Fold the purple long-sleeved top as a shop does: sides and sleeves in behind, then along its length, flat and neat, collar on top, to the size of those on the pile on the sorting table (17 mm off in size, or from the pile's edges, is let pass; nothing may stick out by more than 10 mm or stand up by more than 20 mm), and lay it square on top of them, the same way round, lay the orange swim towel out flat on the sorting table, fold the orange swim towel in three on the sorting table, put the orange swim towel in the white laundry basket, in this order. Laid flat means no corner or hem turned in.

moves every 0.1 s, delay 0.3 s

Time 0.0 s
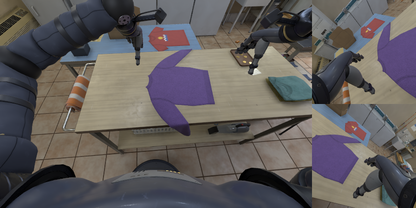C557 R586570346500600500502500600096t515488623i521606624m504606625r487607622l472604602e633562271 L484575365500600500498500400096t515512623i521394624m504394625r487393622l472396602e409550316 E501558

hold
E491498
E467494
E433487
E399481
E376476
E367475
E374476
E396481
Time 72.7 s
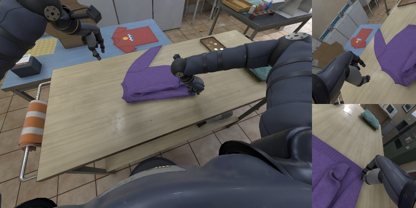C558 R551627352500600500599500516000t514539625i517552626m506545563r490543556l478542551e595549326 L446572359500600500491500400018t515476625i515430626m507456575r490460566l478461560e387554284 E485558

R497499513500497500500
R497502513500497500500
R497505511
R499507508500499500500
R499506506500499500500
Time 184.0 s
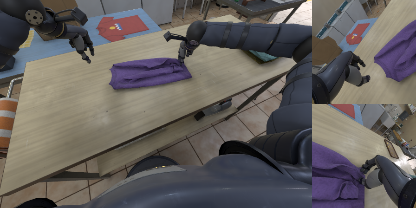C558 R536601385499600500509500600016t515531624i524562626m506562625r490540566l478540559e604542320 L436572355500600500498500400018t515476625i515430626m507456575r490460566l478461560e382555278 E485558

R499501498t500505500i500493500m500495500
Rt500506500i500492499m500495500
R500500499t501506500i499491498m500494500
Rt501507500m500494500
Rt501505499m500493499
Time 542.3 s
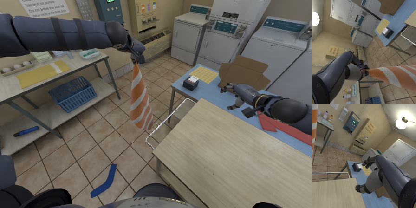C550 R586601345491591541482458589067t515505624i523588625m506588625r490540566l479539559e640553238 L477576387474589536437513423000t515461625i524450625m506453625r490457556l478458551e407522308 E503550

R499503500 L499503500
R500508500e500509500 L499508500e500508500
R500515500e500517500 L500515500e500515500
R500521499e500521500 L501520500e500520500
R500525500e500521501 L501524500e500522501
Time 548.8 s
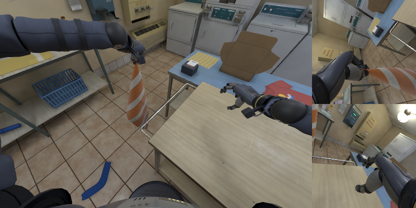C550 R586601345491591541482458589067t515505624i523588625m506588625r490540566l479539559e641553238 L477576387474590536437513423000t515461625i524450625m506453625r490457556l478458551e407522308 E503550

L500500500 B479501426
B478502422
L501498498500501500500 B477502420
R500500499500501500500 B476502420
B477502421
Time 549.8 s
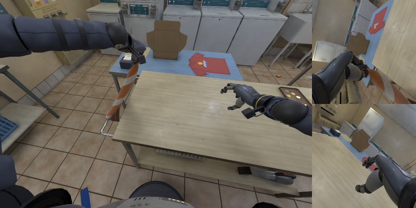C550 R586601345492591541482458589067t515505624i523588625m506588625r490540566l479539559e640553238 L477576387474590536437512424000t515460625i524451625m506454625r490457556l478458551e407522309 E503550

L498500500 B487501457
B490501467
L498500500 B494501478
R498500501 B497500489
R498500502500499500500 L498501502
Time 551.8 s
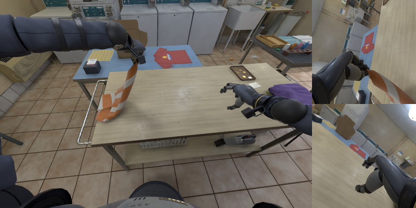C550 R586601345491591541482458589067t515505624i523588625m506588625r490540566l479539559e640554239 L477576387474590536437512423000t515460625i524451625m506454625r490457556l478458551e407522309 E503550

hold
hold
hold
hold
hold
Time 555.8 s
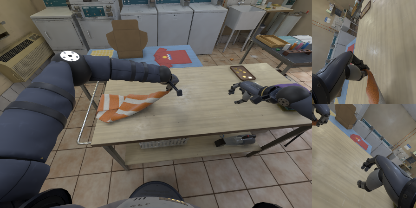C550 R604609356494596526482473595039t515520624i523573625m506574625r490540566l479539559e639556246 L523620382481594527425504434000t515460625i524451625m506454625r490457556l478458551e444547324 E503550

R510504506498501499500 L526521496498503499500e522524496
R510504506497501499500 L526521497498503499500e521531494
R509504506497500499500 L525522497498503499500e521535492
R509504506498500499500 L525522497499503499500e522534489
R509504506498500500500 L524520496499502500500e525532487
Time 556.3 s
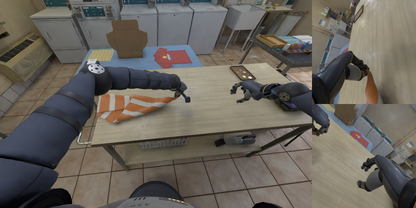C550 R609611359496597522483477596039t515520624i523573625m506574625r490540566l479539559e639558250 L536632380483596524421502438000t515460625i524451625m506454625r490457556l478458551e457557323 E503550

R508503505498500500500 L519516496499502500500e522525488
R505502503 L513512498e516518490
R502500501 L507506499e509509494
Le503503498
hold
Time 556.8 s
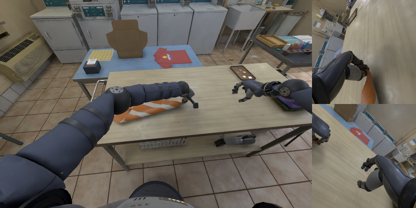C550 R614613362496598518482482597039t515520624i523573625m506574625r490540566l479539559e638559253 L549643378485597521419500442000t515460625i524451625m506454625r490457556l478458551e469573317 E503550

hold
hold
hold
hold
hold
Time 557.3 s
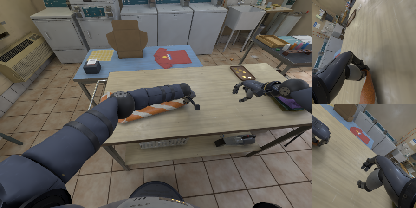C550 R615614362497598517482482597039t515520624i523573625m506574625r490540566l479539559e638559254 L551645378485596522418500442000t515460625i524451625m506454625r490457556l478458551e472576316 E503550

hold
hold
L500501500t504471487i496513494m498511493r500500501
L500502500t502487494i499501499m500498498r500501503l500500502e501505498
L500502500t501509499i502485501m501482501r500502508l501503505e501507498
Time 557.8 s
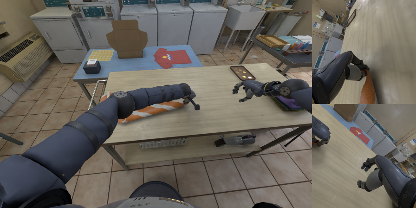C550 R615614362497598518482482597039t515520624i523573625m506574625r490540566l479539559e638559254 L551645378485596522418500442000t515460625i524451625m506454625r490457556l478458551e472576316 E503550

L500502500t501520500i504480501m501473501r500502505l500501506e501506498
Lt499523500i502479499m499476500l500501504e500504499
Lt500515500r500500502l500500502
Lt500505500i501495499m499496500l500500502
L499499500t500499500i500499500r500500502
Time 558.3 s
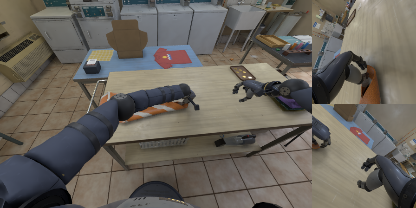C550 R615613362497598518482482597039t515520624i523573625m506574625r490540566l479539559e638559253 L551646378485596522418500442023t515472625i523434627m507433626r490459562l478460556e472578315 E503550

L498495499t500499500r500500502
L496490498r500500502
L496488498l501501501
L496488497
L496488497499500500500
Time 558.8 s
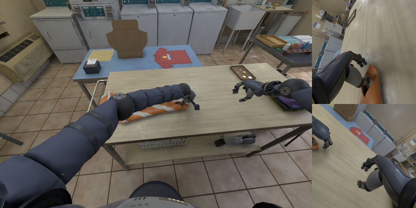C550 R615613362497598518482482597039t515520624i523573625m506574625r490540566l479539559e638559253 L551644378485596522418500442040t515481624i524426626m506426625r490460565l478460558e471578315 E503550

L496488498
L497488497
L497489498
L498493498
hold
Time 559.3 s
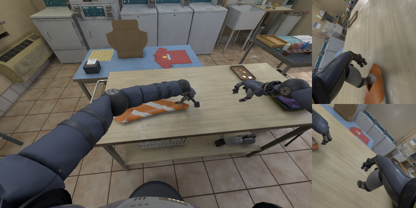C550 R615613362497598518482482597039t515520624i523573625m506574625r490540566l479539559e638559253 L549638377485597521418500442040t515481624i524426626m506426625r490460566l479461559e466575318 E503550

hold
hold
R496501500499500500500 L493492502499497499500
R490502500 L485483505497494497500
R484503500498500499500 L476474507495491495500
R480504500 L469470508494489493500
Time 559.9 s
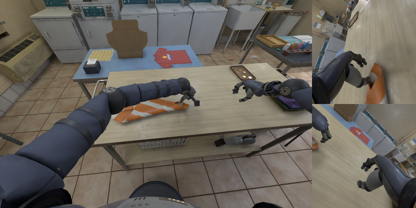C550 R615613362497598518482482597039t515520624i523573625m506574625r490540566l479539559e638559253 L548635376485597521418500442040t515481624i524426626m506426625r490460566l479461559e464574319 E503550

R480504501498500499500 L466469509493487493500e466486506
R480504501 L466473508493487493500e467487504
R480504501498500500500 L466478508493488493500
R481504500498500500500 L465485508493488494500
R480504501498500499500 L464492508495489496500
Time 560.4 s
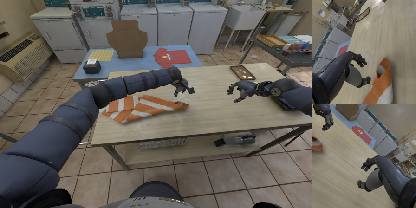C550 R607615362498599514482485597039t515520624i523573625m506574625r490540566l479539559e637560256 L535623379492599510430502429040t515481624i524426626m506426625r490460566l479461559e450569322 E503550

R480504502498500499500 L463498508498490498500
R480504502498500500500 L463501508500491499500
R480503502498500500500 L463500508501491499500e472498495
R481503502498500500500e495502512 L462500507502492500500
R481503502498500500500e494500514 L461499507502492500500
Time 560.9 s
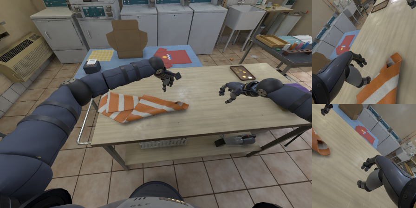C550 R597618363499599511482489598039t515520624i523573625m506574625r490540566l479539559e635562262 L517616383500600501446501416040t515481624i524426626m506426625r490460566l479461559e434567321 E503550

R480504502498500499500 L461500507501492500500
R480504503498500499500 L460500508501491500500
R480504503498500500500 L460501508501491500500
R481503504498500500500 L459500508501492499500
R480503504498500500500 L459499508501492499500
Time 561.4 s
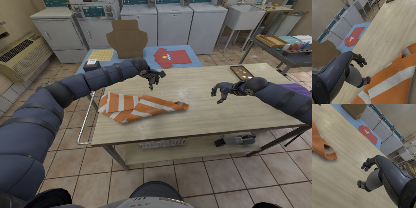C550 R586620364499600507482493598039t515520624i523573625m506574625r490540566l479539559e632564268 L497616388501600504460504408040t515481624i524426626m506426625r490460566l479461559e419567318 E503550

R480503504498500499500 L457500508501491500500
R480503504 L457501508501491500500e479497489
R481503504498500500500 L457500508501492500500e479496488
R481503504498500500500 L456499508502492500500e480497488
R481503505498500499500 L457500507502492500500e482499488
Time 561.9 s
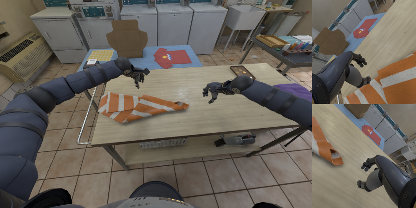C550 R576622366499600503482497598039t515520624i523573625m506574625r490540566l479539559e628566276 L475616392501600506475506403040t515481624i524426626m506426625r490460566l479461559e407567312 E503550

R484502504 L465500506501493500500e486499490
R489501503499500500500 L475500505500495500500e491499493
L488500502e495499496
L497499500
hold
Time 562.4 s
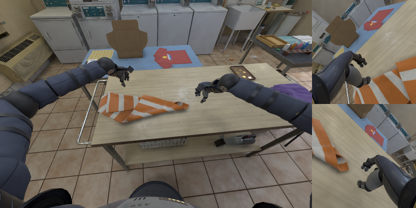C550 R566623368500600500482500598039t515520624i523573625m506574625r490540566l479539559e623568283 L453616396501600508490508401040t515481624i524426626m506426625r490460566l479461559e397566306 E503550

R500500499
hold
hold
R499500501500496500500t500501500m500499500 L506500500499501500500t500508500i500492500m500492500
R498500501500492500500t500507499i500497500m500497499r500500499l500500499 L512501499498501500500
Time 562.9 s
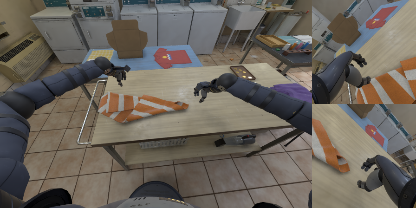C550 R565623369500600500482500598039t515520624i523573625m506574625r490540566l479539559e622568284 L449616397500600508492508401040t515481624i524426626m506426625r490460566l479461559e396566306 E503550

R497501502500488500500t500503500m500497500r499500500l501500500 L518502498497502500500
R496502502500485500500t500505500m500498500r500500499 L521504497496503501500
R495503502500483500500t501511498i500494499m500494499r500500498l500501498 L523505497495503501500i500499500
R494504502501483500500t500502500i500498500m500498500r501500500l500501500 L522506498494503501500
R495505502501483501500t500508498i500495499m500495499r500500499l500500499 L520507498495503501500
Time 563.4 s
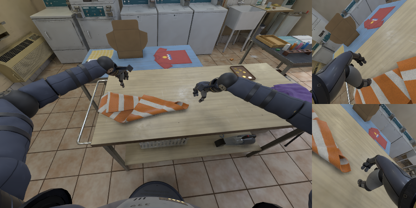C550 R564624369500600500472501596032t515524624i523571625m506571625r490540566l479539559e622568284 L454616396500600505490505401054t515488624i524419626m506418625r490460566l479461559e399566308 E503550

R495506502500483501500t499494501i500502501m500502501r500500501l500500501 L520509498495503500500
R495507502500483500500l500500501 L519510498495503500500
R495508502500483500500e494501507 L518510498495503501500
R496508502500483500500r500500501 L516510499495503501500e516499508
R496507502500483500500 L515510499495503501500
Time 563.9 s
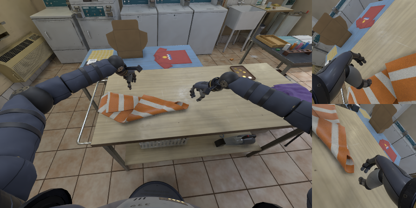C550 R561626370500600500444500583021t515531623i523567625m506567624r490540565l479539558e620569286 L465620395499600496484496401056t515489624i524418626m506418625r490460566l479461559e407567313 E503550

R496509502500483500500 L514511500495503501500
R495509502500483500500 L514512500495503500500
R496510502500483500500 L512513500495503500500
R496510502500483500500 L511514500495503501500
R496512501500483500500 L511516501496503502500
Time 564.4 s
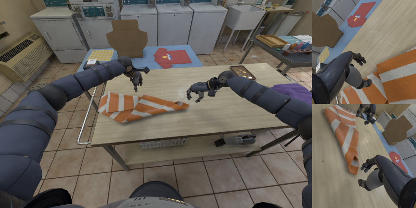C550 R559630371500600500421500561029t515525624i523569626m506569625r490540566l479539559e616571290 L474625394497599487479486403056t515489624i524418626m506418625r490460566l479461559e416568317 E503550

R496513502501483500500 L510517501496503502500
R496516502500483500500 L509519501495503501500
R496517502500484500500 L508519501495503501500
R497513501500487499500 L506516500497502501500
R498509500500491500500 L503511500498501501500
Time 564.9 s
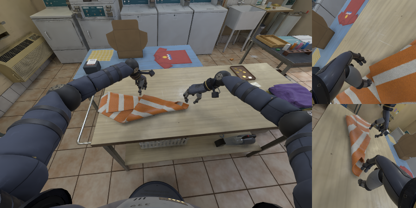C550 R556636372500600500406500534030t515525624i523569626m506569625r490540566l479539559e609576295 L480634394494597478474477406056t515489624i524418626m506418625r490460566l479461559e426571319 E503550

R499504500500495500500 L501505500
hold
hold
hold
R500500500 L500501500
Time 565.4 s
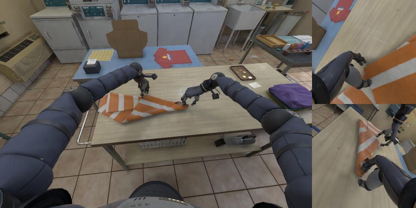C550 R555643373499600500401500513030t515525624i523569626m506569625r490540566l479539559e601579299 L482641394492596472471471409056t515489624i524418626m506418625r490460566l479461559e434574320 E503550

R500502500 L500502500
R501503500 L501503499
R501505500 L501504499
R500505500 L501505499500501500500
R500506500 L500505500
R500505500501501499500 L500505500
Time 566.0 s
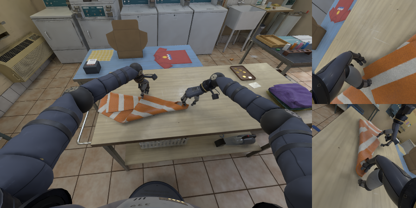C550 R555643373500600500401500513030t515525624i523569626m506569625r490540566l479539559e600580299 L482641394492596472471471409056t515489624i524418626m506418625r490460566l479461559e434574320 E503550

R500505500 L501505500
R500504500 L501504499
R500504500 L500503500
L500502500
R500501500
